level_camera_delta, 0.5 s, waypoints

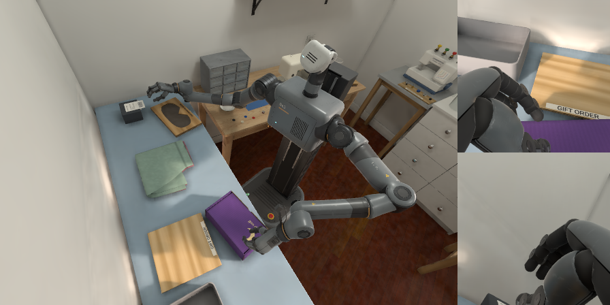R -400 900 1115, -76 52 -39, -49 -85 -18, 28, tips 17 25 123, 26 69 124, 6 69 124, -13 40 66. L 137 909 310, -46 77 45, 60 -11 79, 11, tips 17 -27 123, 25 -65 125, 6 -44 75, -13 -40 67. Base. Camera 1046, 5 78 62, 100 -6 0

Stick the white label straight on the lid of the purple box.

R480501555504502506501t500500500i500500500m500500500r500500500 L500500500t500501500i500500500m500500500r500500500 B500500500
